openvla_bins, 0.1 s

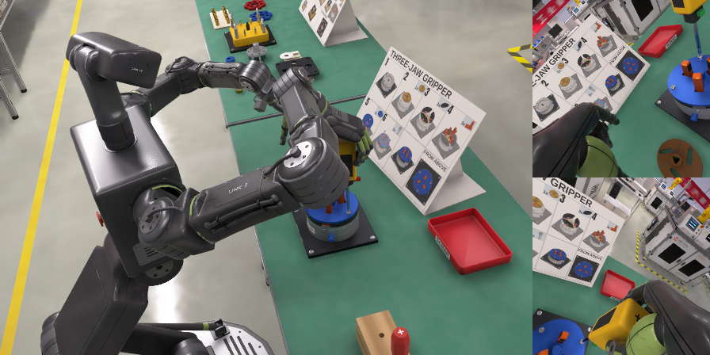R 180 -50 1204, 12 76 64, 99 -9 -8, 36, tips 15 21 124, 21 72 126, 4 71 125, -12 64 122, -28 67 109. L 99 -103 1463, 13 77 62, -99 6 14, 65, tips 15 7 124, 15 -101 125, 6 -44 74, -10 -40 66, -22 -40 59. Base. Camera 1003, -12 -77 -63

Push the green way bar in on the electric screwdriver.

128 130 130 129 127 128 55 128 128 128 128 128 128 128 128 128 128 128 128 128 128 128 128 128 128 128 128 128 174 128 128 128 128 128 128 128 128 128 128 128 128 128 128 128 128 128 128
